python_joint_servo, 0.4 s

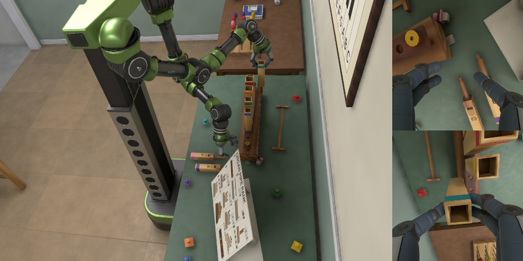R joints -52 44 59 -31 -79 -127, 538 275 337, -2 0 -100, -100 2 2, 27, tips 0 -22 144, 12 23 146, -12 23 146. L joints -47 7 84 23 -72 102, 400 -130 132, 28 10 -96, -43 -88 -21, 48, tips 0 33 146, 12 -32 147, -12 -32 147. Torso joints 783. Base. Camera 583 -1117 1481, -21 62 -76, 98 16 -14
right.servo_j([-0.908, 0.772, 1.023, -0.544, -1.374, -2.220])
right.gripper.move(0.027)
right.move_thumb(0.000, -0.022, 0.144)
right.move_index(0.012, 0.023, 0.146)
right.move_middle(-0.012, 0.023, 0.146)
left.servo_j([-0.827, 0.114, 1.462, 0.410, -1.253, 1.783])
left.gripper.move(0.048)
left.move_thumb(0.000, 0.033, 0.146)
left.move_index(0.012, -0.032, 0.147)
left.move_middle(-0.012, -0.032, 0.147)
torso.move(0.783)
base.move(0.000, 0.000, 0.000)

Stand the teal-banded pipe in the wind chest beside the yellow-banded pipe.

right.servo_j([-0.916, 0.771, 1.021, -0.533, -1.366, -2.234])
right.gripper.move(0.013)
right.move_thumb(0.000, 0.005, 0.132)
right.move_index(0.012, -0.003, 0.135)
right.move_middle(-0.012, -0.003, 0.136)
left.servo_j([-0.914, 0.090, 1.322, 0.511, -0.923, 2.185])
left.move_index(0.012, -0.033, 0.147)
